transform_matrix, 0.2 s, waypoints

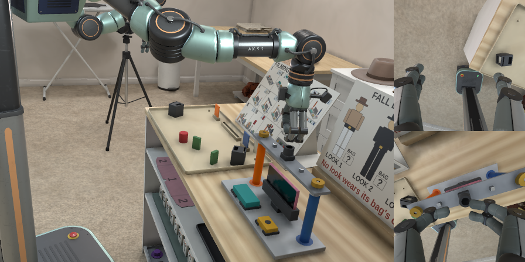R 419 -716 224, 0 1 -100, -57 -82 0, 31, tips 0 -25 129, 12 24 130, -12 23 130. L 567 176 219, 0 1 -100, 0 -100 -1, 126, tips 0 75 145, 12 -74 147, -12 -74 147. Base. Camera -360 -1294 643, 58 71 -41, 79 -61 8
right matrix: 0.824 -0.567 -0.002 0.419 -0.567 -0.824 0.008 -0.716 -0.006 -0.005 -1.000 0.224; gripper: 0.031; thumb: 0.000 -0.025 0.129; index: 0.012 0.024 0.130; middle: -0.012 0.023 0.130
left matrix: 1.000 0.000 0.004 0.567 0.000 -1.000 0.007 0.176 0.004 -0.007 -1.000 0.219; gripper: 0.126; thumb: 0.000 0.075 0.145; index: 0.012 -0.074 0.147; middle: -0.012 -0.074 0.147
base: 0.000 0.000 0.000

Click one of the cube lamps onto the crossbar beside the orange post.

right matrix: 0.824 -0.567 -0.003 0.419 -0.567 -0.824 -0.001 -0.709 -0.002 0.002 -1.000 0.229; thumb: 0.000 -0.024 0.129; middle: -0.012 0.023 0.131
left matrix: 1.000 0.001 0.005 0.567 0.001 -1.000 0.000 0.183 0.005 0.000 -1.000 0.218
base: 0.000 0.043 0.000
